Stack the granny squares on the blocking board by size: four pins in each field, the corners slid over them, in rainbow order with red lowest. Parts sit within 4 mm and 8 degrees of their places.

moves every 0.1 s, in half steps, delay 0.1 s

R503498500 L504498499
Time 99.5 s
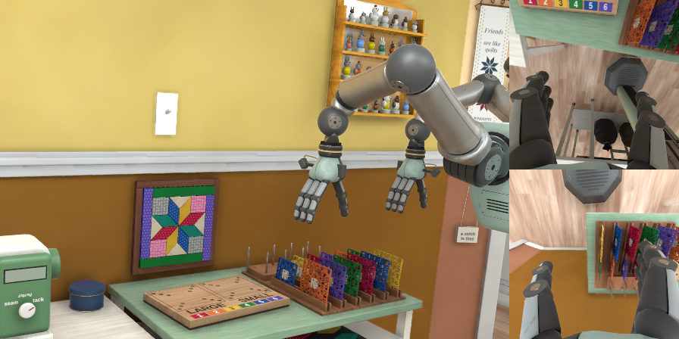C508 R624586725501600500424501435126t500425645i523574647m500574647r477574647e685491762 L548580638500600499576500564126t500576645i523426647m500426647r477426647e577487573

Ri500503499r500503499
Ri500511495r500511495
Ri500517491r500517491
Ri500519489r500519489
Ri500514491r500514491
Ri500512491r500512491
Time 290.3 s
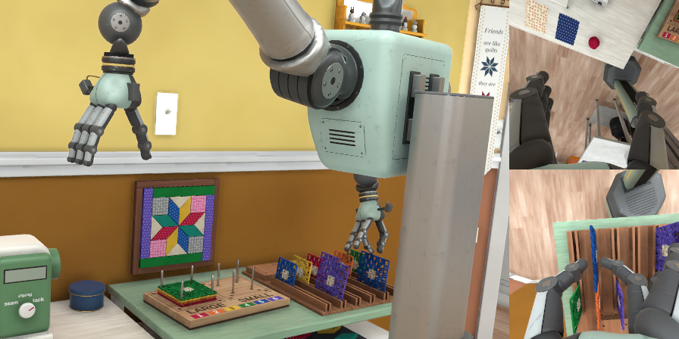C508 R599624721517594470418496442018t500481645i523602629m500517647r477598633e631514703 L437538535501600499562500578126t500576645i523426647m500426647r477426647e478446477

R502546499r500504496
R502542499t500501500m500498500r500505496
R502532499t500504500m500495500
R502518499m500495500
R500508497t500504500m500495500
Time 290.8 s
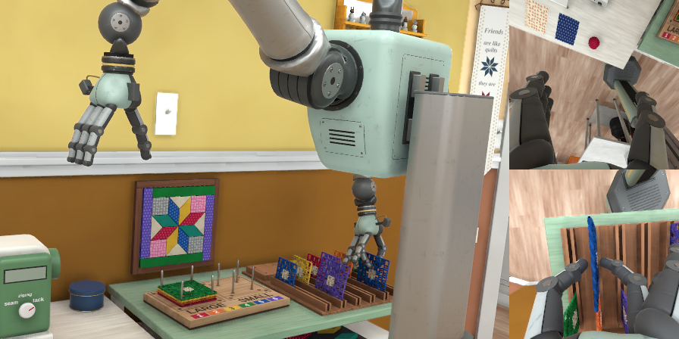C508 R599634721517594470418496442014t500483645i523602629m500514647r477600631e627520703 L437538536501600499562500578126t500576645i523426647m500426647r477426647e478446477

Rt500504500m500494500
Rt500504500m500495500
Rt500504500m500494500
R502498499t500504500m500495499
Rt500503498i500499501m500492496
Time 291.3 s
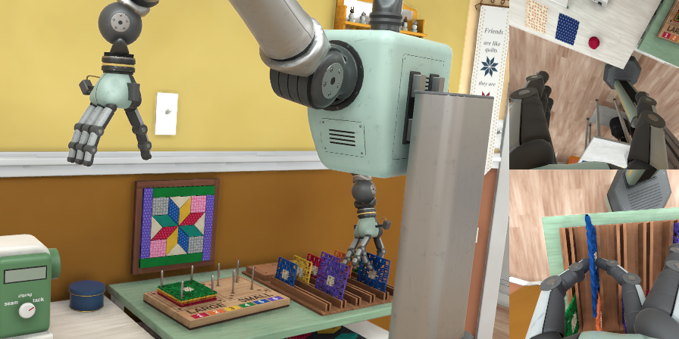C508 R599634721517594470418496442004t500487645i523602629m500509648r477602630e627520703 L437538536501600499562500578126t500576645i523426647m500426647r477426647e478446477

R502496499t500508496i500495505m500486492r500497502
R500486497t500512494i500494505m500480489r500494505
R500474497i500494505m500482491r500492506
R503454497500504503500i500494505m500482491r500494505
R503432497501506507500i500494505r500496503
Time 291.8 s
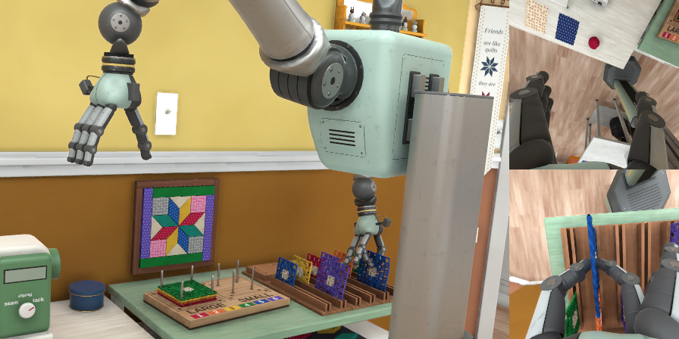C508 R599631721517594470418496443001t500488644i523596634m500507646r477593638e630516703 L437538536501600499562500578126t500576645i523426647m500426647r477426647e478446477

R505414496501512514500i500493505r500498501
R506402498502516522500
R506396498504518525500
R502394496503520526500i500497502r500496502
R488414489502520524500i500496502r500495503
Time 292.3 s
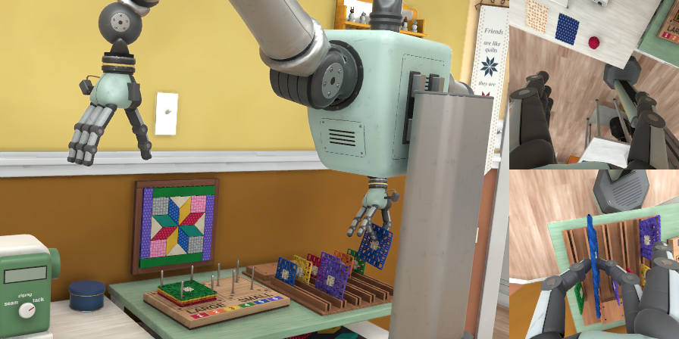C508 R600606721497596472413484454001t500488644i523589640m500507646r477589640e648493696 L437538536501600499562500578126t500576645i523426647m500426647r477426647e478446477

R471438483503520526500e545444461
R446472472501520527500r500495503
R424496464501520527500i500497502
R412514458503520526500i500496502r500498501
R406520457504520527500
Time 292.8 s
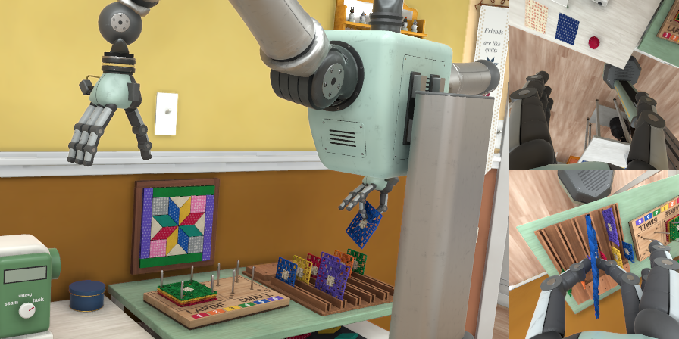C508 R585596714469592477412463470001t500488644i523584643m500507646r477582644e655485690 L437538535501600499562500578126t500576645i523426647m500426647r477426647e478446477

R405522456504520527500
R403524453504522527500
R404524454503520526500i500498501r500499500
R404524454504520527500
R404524454504520527500
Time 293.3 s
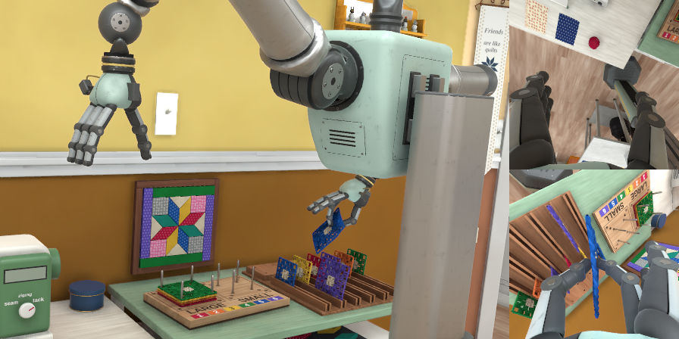C508 R555602701442581489421441487001t500488644i523580645m500507646r477581644e652492693 L437538535501600499562500578126t500576645i523426647m500426647r477426647e478446477

R403526453504522527500r500497501
R403526453504522527500
R403526453506520526500
R405524453504520525500
R404526451503520526500
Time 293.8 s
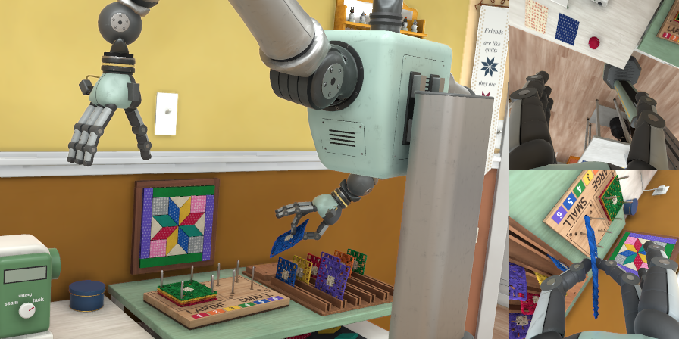C508 R528608689423564505436423500001t500488644i523579645m500507646r477578645e640511700 L437538535501600499562500578126t500576645i523426647m500426647r477426647e478446477

R403526453504520527500
R403526453506522526500e420620490
R400526450506522526500e411624476
R401526451506520526500
R402526448506520526500
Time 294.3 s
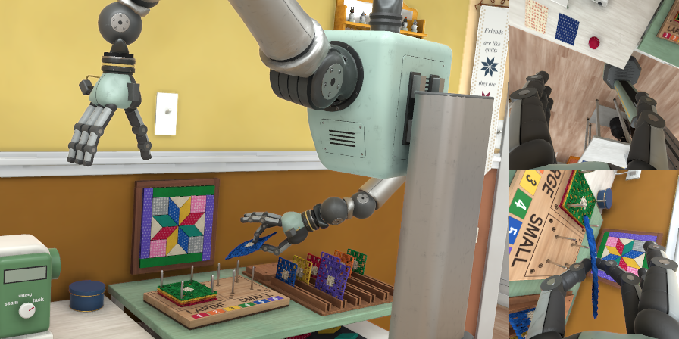C508 R503613678413545521456411507001t500488644i523579645m500507646r477578645e618543695 L437538535501600499562500578126t500576645i523426647m500426647r477426647e478446477

R403524450504522525500
R401526451503522526500e400604411
R404526454504520527500e398590402
R411524456504518525500e404574397
R427522464504516520500e417554400
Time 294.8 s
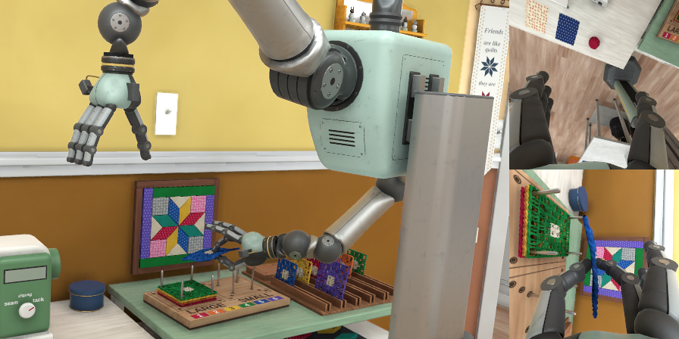C508 R476620666411522539481402511001t500488644i523579645m500507646r477578645e592569671 L437538535501600499562500578126t500576645i523426647m500426647r477426647e478446477

R451526475503514516500e434538412
R476532483502512512500
R492524493501506507500
R500514497500502503500
hold
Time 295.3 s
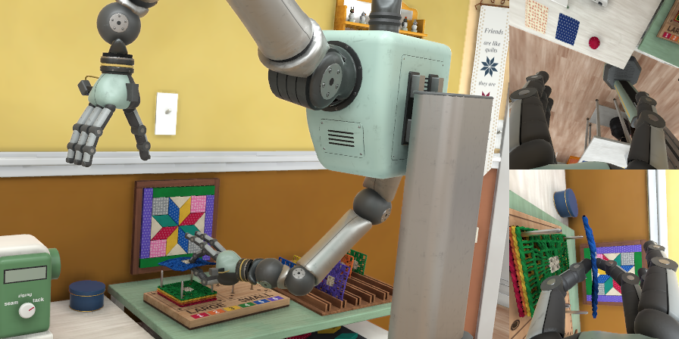C508 R466626661413511549494401510001t500488644i523579645m500507646r477578645e581576655 L437538535501600499562500578126t500576645i523426647m500426647r477426647e478446477

hold
R501500502
hold
R503498500501500502500
hold
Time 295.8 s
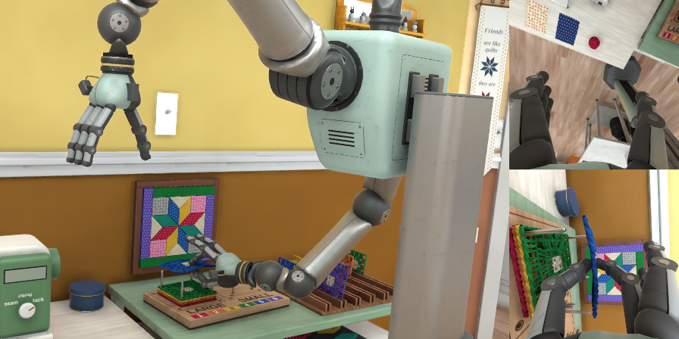C508 R466627661413511549494401511001t500488644i523579645m500507646r477578645e581576654 L437538535501600499562500578126t500576645i523426647m500426647r477426647e478446477

hold
hold
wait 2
R504498502
hold
hold
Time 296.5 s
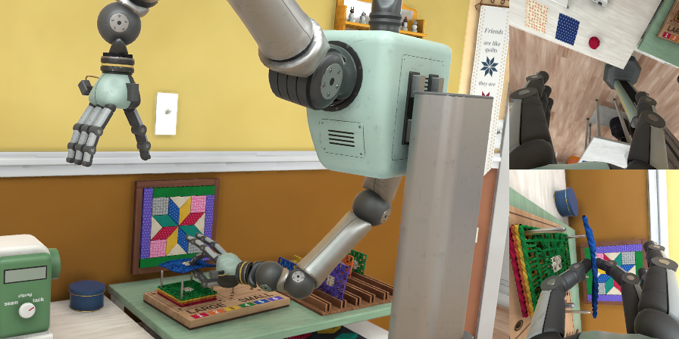C508 R466627662413510549494401510001t500488644i523579645m500507646r477578645e581576654 L437538535501600499562500578126t500576645i523426647m500426647r477426647e478446477

hold
R503498503495502497500
R503498503489502493500
R501498502485500491500
R501502502485500491500
R501508502492500493500
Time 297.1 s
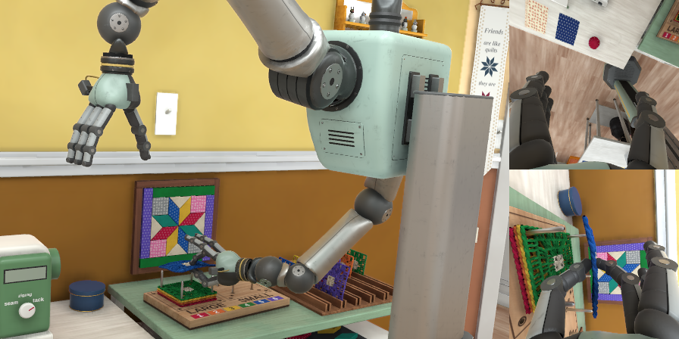C508 R466627662415520548488403520001t500488644i523579645m500507646r477578645e584575658 L437538535501600499562500578126t500576645i523426647m500426647r477426647e478446477

R503514500497500497500
R504516499
R504516499
R503516497
R504516499
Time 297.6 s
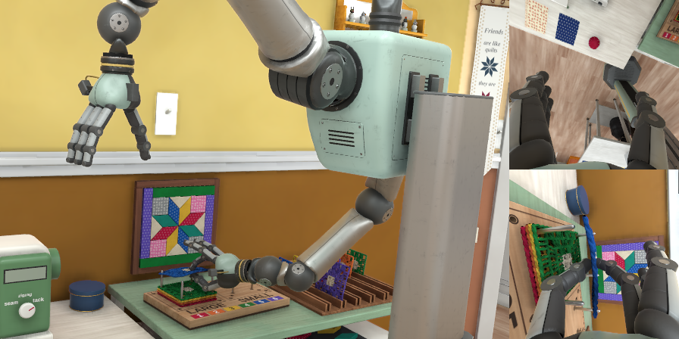C508 R466632662415522548487403521001t500488644i523579645m500507646r477578645e583575656 L437538535501600499562500578126t500576645i523426647m500426647r477426647e478446477

R504516499
R503516500496500498500
R503512500492500493500e497496513
R503508500490500490500
R501502502492500493500
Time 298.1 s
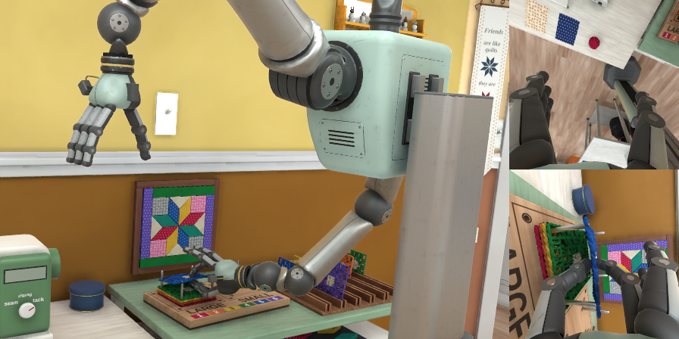C508 R466636662416528547483405525001t500489644i523579645m500507646r477578645e583575657 L437538535501600499562500578126t500576645i523426647m500426647r477426647e478446477

hold
R503500500
hold
hold
R500500500493500495500t500506498m500491496
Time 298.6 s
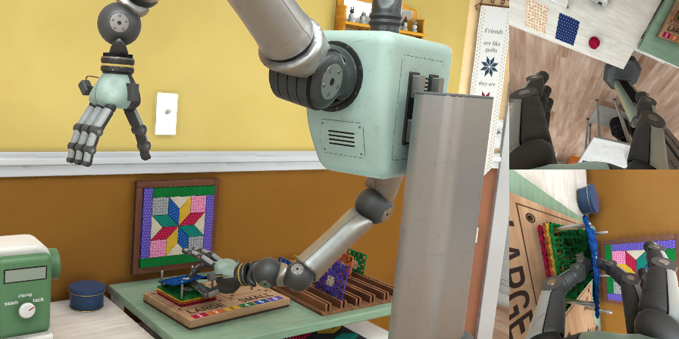C508 R466636662416529546482405527001t500489644i523579645m500507646r477578645e583575658 L437538535501600499562500578126t500576645i523426647m500426647r477426647e478446477

R498502501488500492500t500500499m500499500
R497502505483498485500t500499500m500501500
R497504505478498482500t500499500
R498504507476500480500t500499500m500500499
R498502504476500480500t500498500m500501499
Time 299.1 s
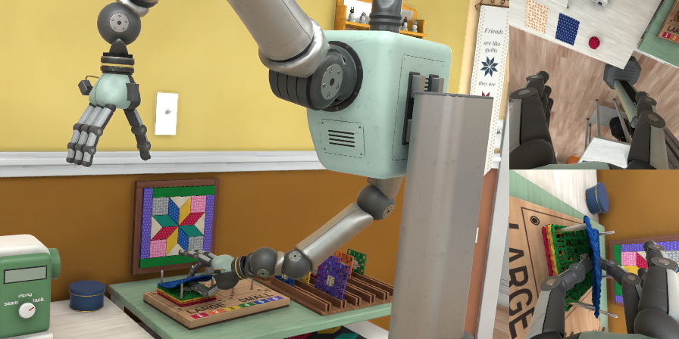C508 R465638662421546540470413540004t500487644i523579645m500509647r477578645e586572664 L437538535501600499562500578126t500576645i523426647m500426647r477426647e478446477

R504500499482500484500t500494500i500502499m500505499r500502499
R511498491486500489500t500492500i500512493m500509500r500512493
R521498481i500517490r500517491e510496510
R526498471t500496501i500517489m500504501r500516490
R531498465t500496501i500512492r500513490
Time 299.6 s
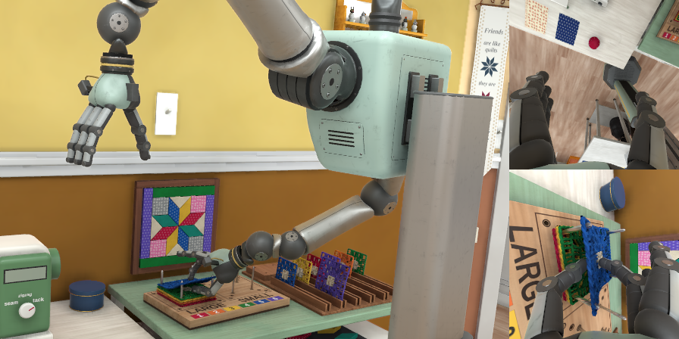C508 R468638659426559533461423551018t500482644i523592638m500517646r477591638e589571668 L437538535501600499562500578126t500576645i523426647m500426647r477426647e478446477

R532500464i500506495r500506495
R522500477t500496502i500504496r500509492
R509500492500500500500t500499501i500504496r500508493
Rt500502501
Rt500503500
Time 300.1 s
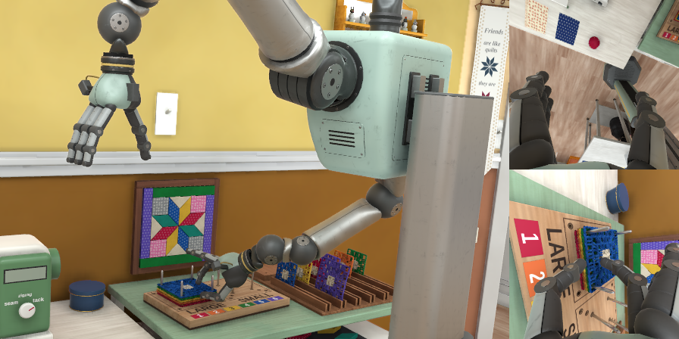C508 R473638653427559533461423551021t500479645i523601630m500517647r477600631e591572666 L437538535501600499562500578126t500576645i523426647m500426647r477426647e478446477

R501496502
R501488502499496498500
R504478502499492496500
R513466507500484490500
R527458514499478486500
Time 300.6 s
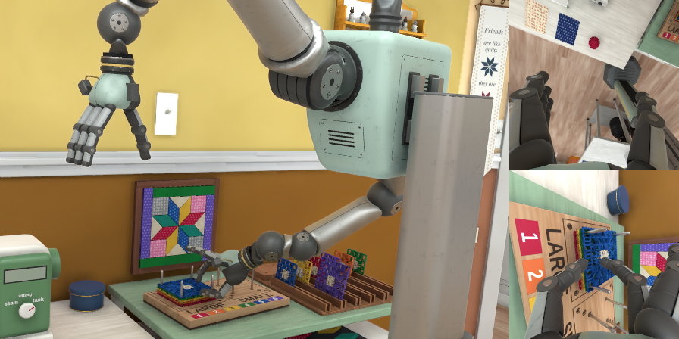C508 R473635653427561529457425549019t500481645i523602629m500517647r477601630e594570671 L437538535501600499562500578126t500576645i523426647m500426647r477426647e478446477

R550464527498474481500e551450569
R569474534496470480500e561440572
R580480541496468480500e564434569
R583484539496468480500e555432561
R584482540497466477500
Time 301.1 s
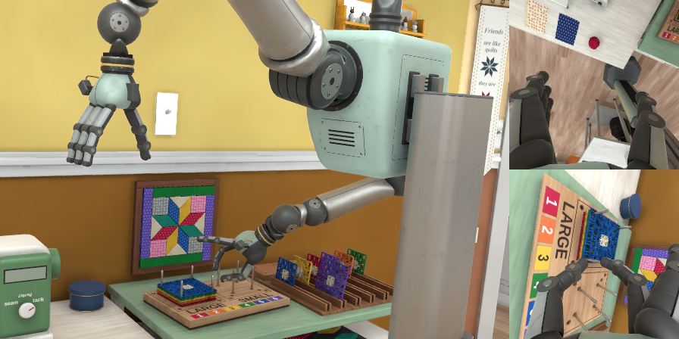C508 R489628661433574510433435535019t500481645i523602629m500517647r477601630e610554689 L437538535501600499562500578126t500576645i523426647m500426647r477426647e478446477

R583484539495466478500
R584484540495468478500
R584484540497468477500
R584484540497468477500
R583484539495468478500
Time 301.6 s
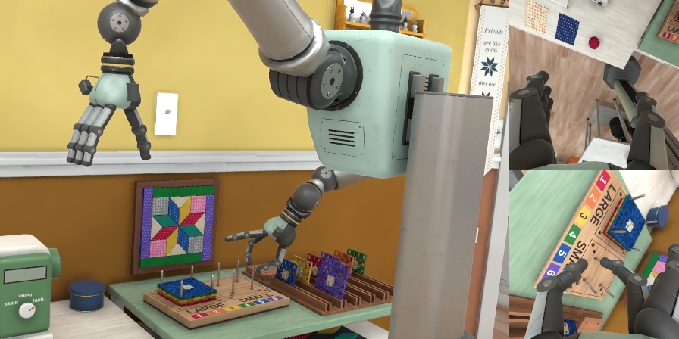C508 R512624672450586490414451512019t500481645i523602629m500517647r477601630e619536699 L437538535501600499562500578126t500576645i523426647m500426647r477426647e478446477

R580484538495468478500
R581484540497468477500
R580484538497468477500
R581484537497468477500
R581484537497466477500
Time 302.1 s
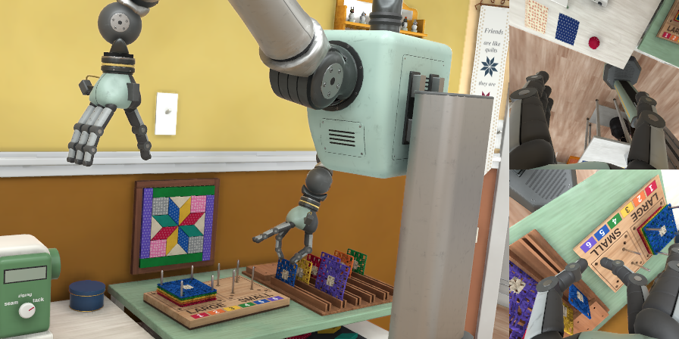C508 R537619683476594475406471482019t500481645i523602629m500517647r477601630e623525703 L437538535501600499562500578126t500576645i523426647m500426647r477426647e478446477

R580484536496468480500
R579484537498468478500
R577486535497468477500e486480511
R568488530496472480500e484478513
R561492528498474481500e482480512
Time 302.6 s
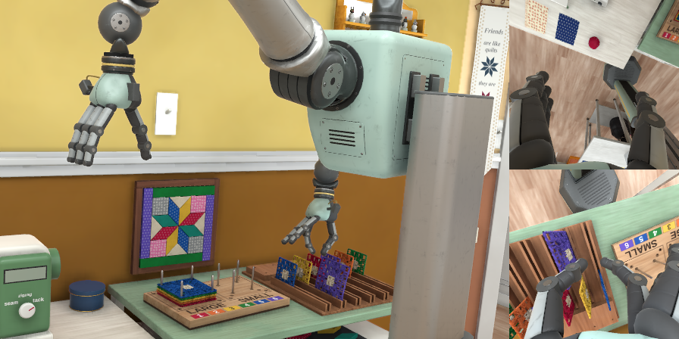C508 R556616692501595470411487457019t500481645i523602629m500517647r477601630e622518706 L437538535501600499562500578126t500576645i523426647m500426647r477426647e478446477

R539508517497478484500e470492511
R520522509498482488500e462502510
R510520502501488492500e469506507
R502510499502494496500e483502504
R500504497e490498503
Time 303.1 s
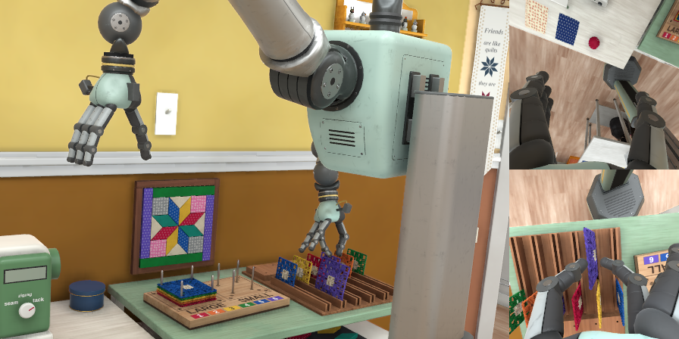C508 R564619696517594470418496443019t500481645i523602629m500517647r477601630e616517708 L437538536501600499562500578126t500576645i523426647m500426647r477426647e478446477

R502502499e490498503
Re494496502
hold
hold
hold
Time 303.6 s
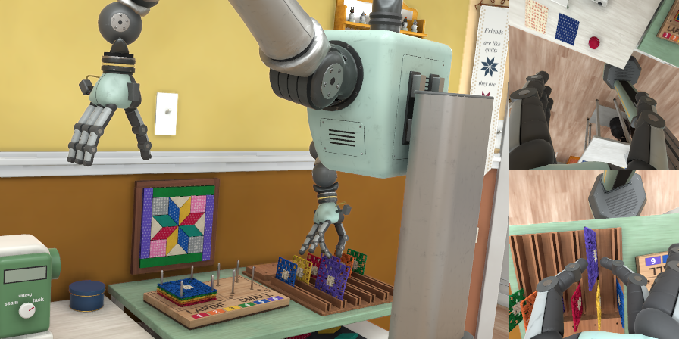C508 R564620696517594470418496442019t500481645i523602629m500517647r477601630e615516708 L437538535501600499562500578126t500576645i523426647m500426647r477426647e478446477

hold
hold
R502498496
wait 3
R508504504
R515512506499500498500
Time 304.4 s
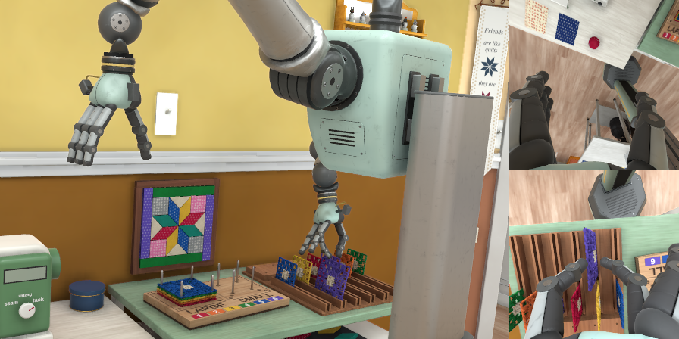C508 R564620696517594470418496442019t500481645i523602629m500517647r477601630e615516708 L437538535501600499562500578126t500576645i523426647m500426647r477426647e478446477

R514526504e491500502
R504540499e481506502
R495546497
R491548492t500503500m500498500r500501499
R492536493t500506500m500494500
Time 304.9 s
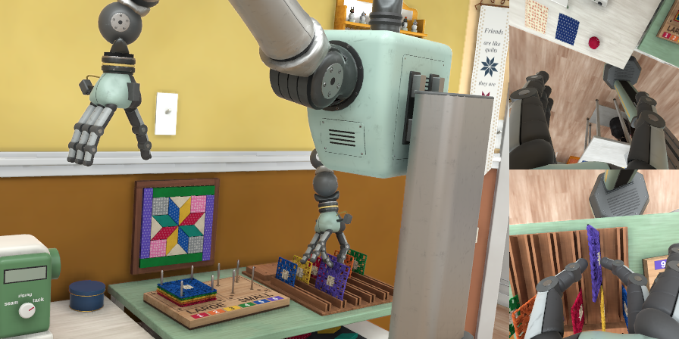C508 R565631696518594469418497442018t500481645i523602629m500517647r477601630e611520708 L437538535501600499562500578126t500576645i523426647m500426647r477426647e478446477

R496522495
R500510497t500506500m500494500r500502498
Rt500506500m500494500
Rt500506500m500494500
Rt500504500m500497500
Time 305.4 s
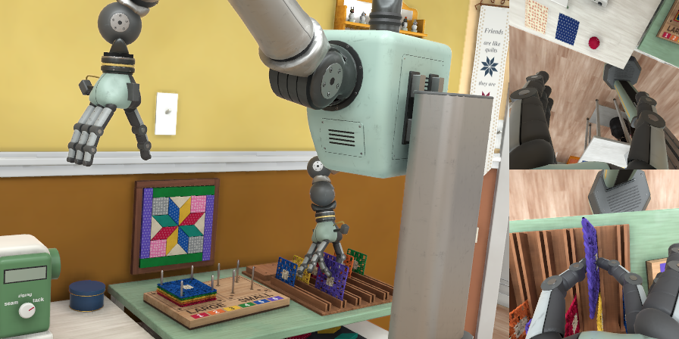C508 R564634695517594470418497442005t500488646i523602629m500510647r477600631e609522708 L437538535501600499562500578126t500576645i523426647m500426647r477426647e478446477

Rt500505498i500499501m500492496r500502499
Rt500509495i500496503m500484492r500499501
R502498499t500513493i500494505m500479488r500495504
R502490499i500494505m500480489r500494505
R502476499t500513494i500494505m500479490r500494505
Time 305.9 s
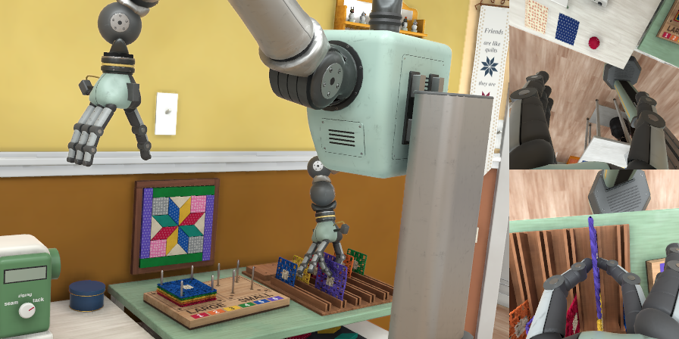C508 R564633695517594470418497442000t500490645i523598633m500508647r477597634e610521708 L437538535501600499562500578126t500576645i523426647m500426647r477426647e478446477

R502458499501502504500i500494505r500494505
R502444499501506507500i500493504m500480490r500494505
R503434497502512512500i500493504
R505426496502518519500i500493504
R496426495503522526500i500493504
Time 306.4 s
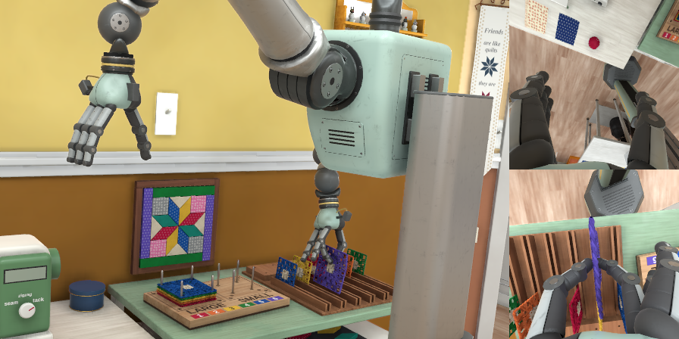C508 R564620695509595470415491448000t500490645i523589639m500509647r477589640e623512707 L437538535501600499562500578126t500576645i523426647m500426647r477426647e478446477

R484438493503524526500
R465458485503524526500i500494503m500479489r500501499
R445476480503524526500i500495503
R431492476503524526500
R422502473503524526500i500496502
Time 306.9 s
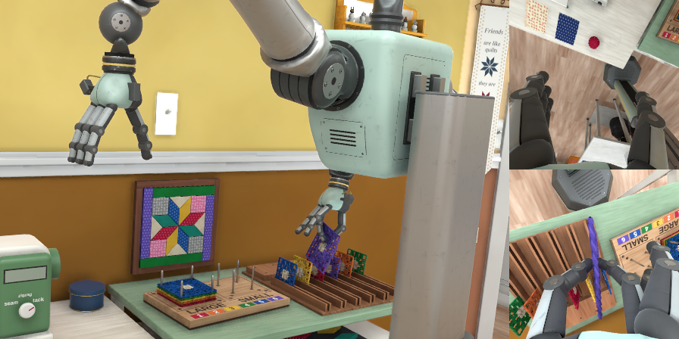C508 R552608691476594475410469469000t500490645i523580644m500509647r477585642e635505703 L437538535501600499562500578126t500576645i523426647m500426647r477426647e478446477

R419506470503524529500
R421506469503524529500
R421506469504524527500
R421506469504524527500
R420508467504524527500e471534505
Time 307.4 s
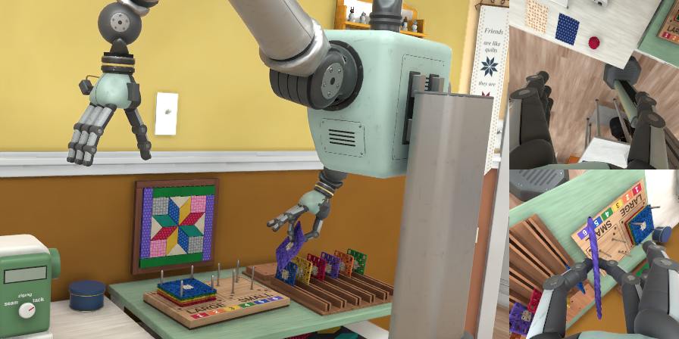C508 R531609684452586485415450487000t500490645i523578645m500509647r477585643e632512704 L437538535501600499562500578126t500576645i523426647m500426647r477426647e478446477

R418508469504526527500
R418508471504526527500
R421508469504524527500
R420508467504524527500
R420508467504524527500
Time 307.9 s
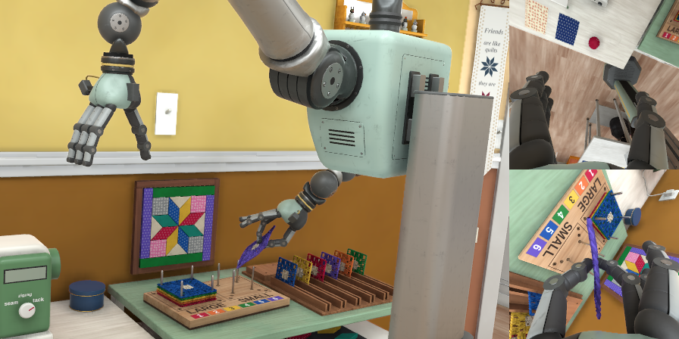C508 R505611675428570503431428506000t500490645i523578645m500509647r477585643e621527703 L437538535501600499562500578126t500576645i523426647m500426647r477426647e478446477

R417510467505524529500
R420510467506524526500e433592464
R418510466506524526500e424592454
R415508465505526529500e418596440
R418510466506526526500
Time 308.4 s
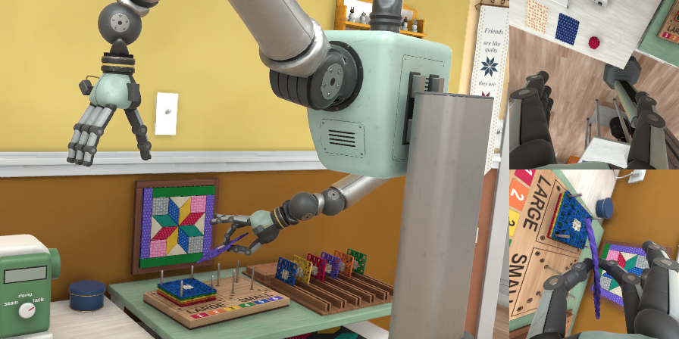C508 R484612668417551522451414517000t500490645i523578645m500509647r477585643e603551692 L437538535501600499562500578126t500576645i523426647m500426647r477426647e478446477

R422514468506524526500
R435524473504524527500
R455538480504522525500
R476544486505518519500
R491540492504514515500
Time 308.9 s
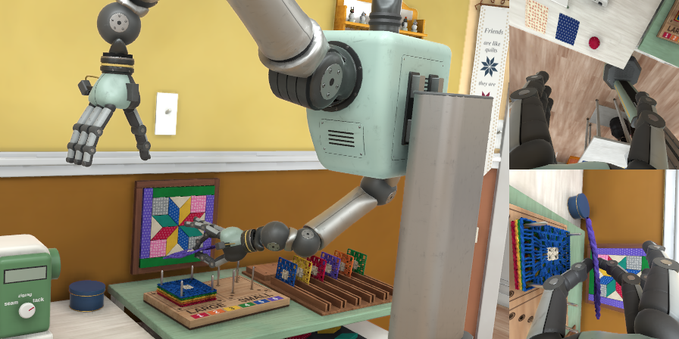C508 R466620662415529543479405522000t500490645i523578645m500509647r477585643e585569670 L437538535501600499562500578126t500576645i523426647m500426647r477426647e478446477

R500526497502508509500
R503512497501504504500
R503504500
hold
hold
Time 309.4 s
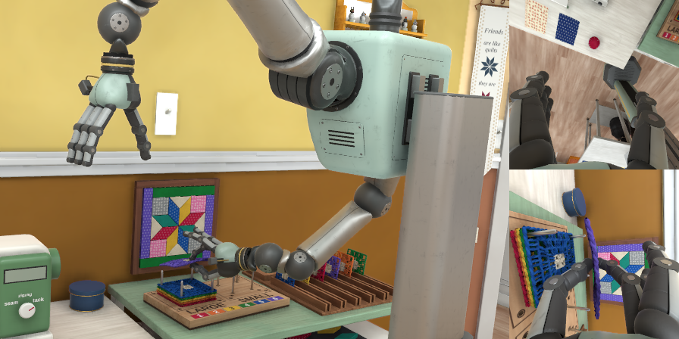C508 R466624662416525547484404522000t500490645i523578645m500508647r477585643e583572664 L437538535501600499562500578126t500576645i523426647m500426647r477426647e478446477

hold
hold
R502506499503500503500
R503514497504500505500e486504486
R503518497504500505500
R502518499504502505500
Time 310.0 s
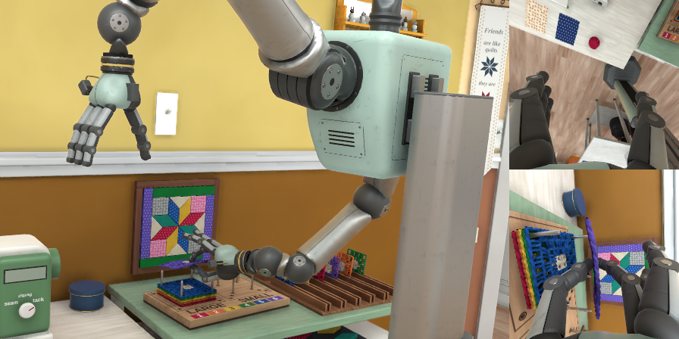C508 R466626661415523548486403520000t500490645i523578645m500509647r477585643e581573661 L437538535501600499562500578126t500576645i523426647m500426647r477426647e478446477

R503518497
R503516500
R503514500
R504514499
R504514499
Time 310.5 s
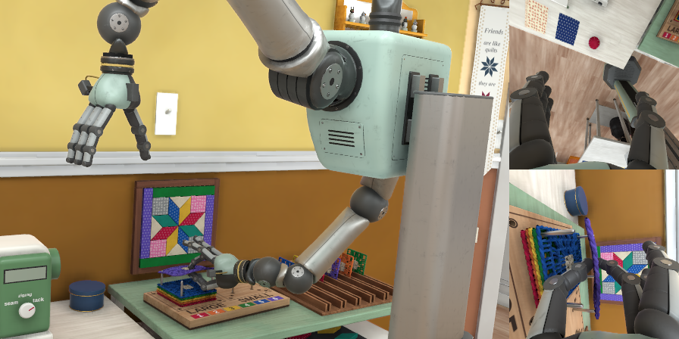C508 R466631661415521549487403519000t500490645i523578645m500508647r477585643e580574657 L437538535501600499562500578126t500576645i523426647m500426647r477426647e478446477

R504512499
R503506500
hold
hold
hold
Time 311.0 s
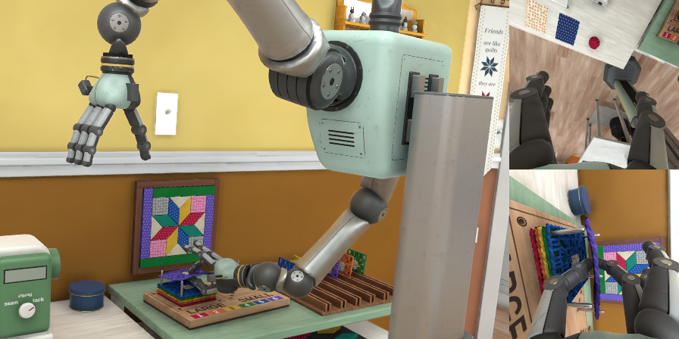C508 R466633661415521549487403519000t500490645i523578645m500508647r477585643e579575656 L437538535501600499562500578126t500576645i523426647m500426647r477426647e478446477

hold
hold
R504498502
hold
hold
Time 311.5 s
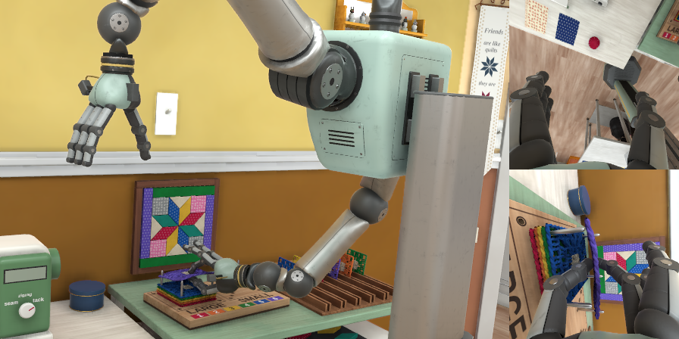C508 R466633661415521549487403519000t500490645i523578645m500508647r477585643e580575656 L437538535501600499562500578126t500576645i523426647m500426647r477426647e478446477

hold
R503502500499500498500t500510496m500482491
R503506500493500495500t500508497m500485493
R503508500487500490500t500507498m500486494
R503508500483498485500t500506498m500488495
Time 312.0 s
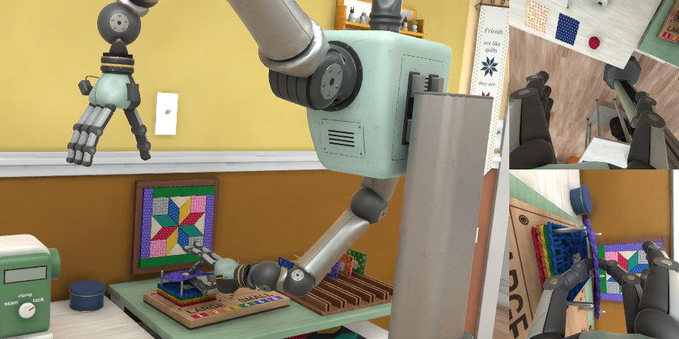C508 R466634661416525548485404523001t500490645i523578645m500509647r477585643e581574658 L437538535501600499562500578126t500576645i523426647m500426647r477426647e478446477

R503508500482498484500
R503506500483500485500t500505498i500502499m500489495r500505497e507488531
R504504499486500489500i500503499r500506496
R503502500491500492500t500504499m500492497r500504497
R503500500491500492500t500501500i500499500m500497499r500499500
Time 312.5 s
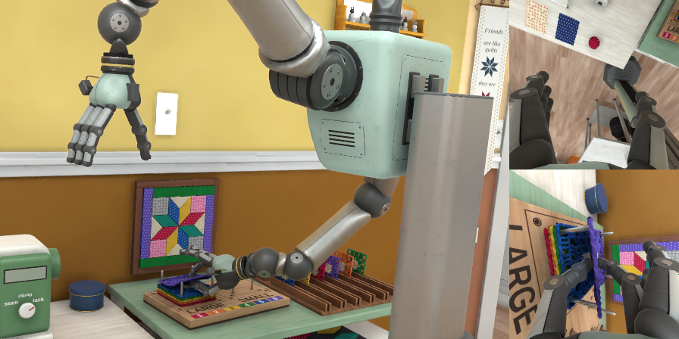C508 R466637661420542542472411536002t500490645i523580644m500509647r477587641e583572665 L437538535501600499562500578126t500576645i523426647m500426647r477426647e478446477

R503500500490500490500t500499500m500501500r500498502
R503500500492500493500
Rt500499499
Rm500501499r500501500
Rt500497499i500503499m500503499
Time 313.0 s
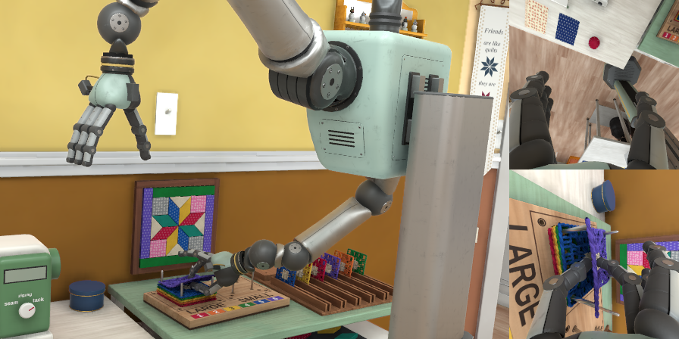C508 R466637661422549540467415542005t500488645i523578645m500511647r477585643e584571667 L437538535501600499562500578126t500576645i523426647m500426647r477426647e478446477

Rt500495499i500509496m500504499r500507495
Rt500495500i500513493m500503500r500511492
Rt500495500i500516490m500501500r500510493
Rt500495501i500516489r500515489
R503500500t500493501i500512491m500502500
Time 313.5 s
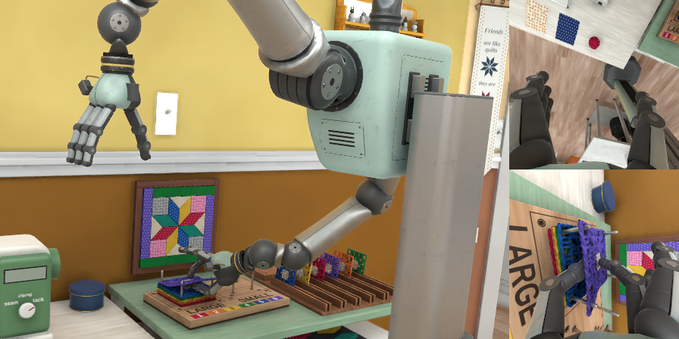C508 R466637661422549540467415542011t500486644i523592637m500514647r477591639e584571667 L437538535501600499562500578126t500576645i523426647m500426647r477426647e478446477

R501498502499500498500t500491501i500508494m500503500
R500496500496500498500r500506494
R501496502493500495500t500492501
R500500503492500493500r500504496
R503500503491500492500r500502498
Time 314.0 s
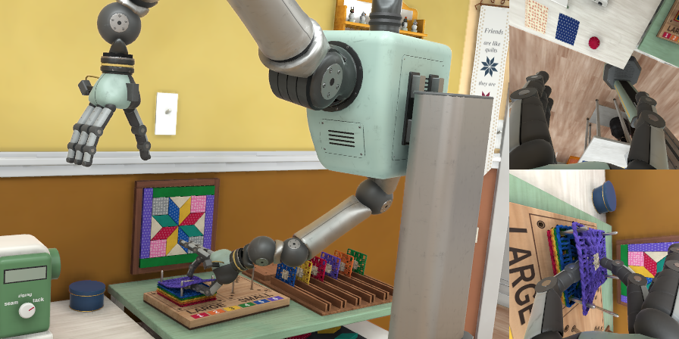C508 R466636661424553538465418545020t500480644i523602629m500517647r477599633e585570669 L437538535501600499562500578126t500576645i523426647m500426647r477426647e478446477

R504500499491500492500t500496501
R508500494493500495500
R513500487495500497500
R522500480496500498500t500497502r500502498
R527502473e510500500
